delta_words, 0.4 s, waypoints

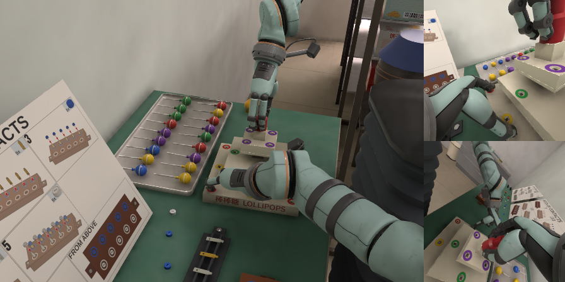R 108 449 781, 1 100 1, -42 1 -91, 22, tips 13 23 104, 20 56 105, 6 60 105. L 62 564 706, 12 84 53, 96 4 -28, 81, tips 15 7 102, 20 -88 105, 6 -90 105. Base. Camera 1398, 1 54 84, 100 -2 0

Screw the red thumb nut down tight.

R left 1 away 1 cw 49 tipleft 1 close 20t502521493i499491497m499489497 L down 4 near 1 tipaway 0t494498500i500500500m499503500 B501500500
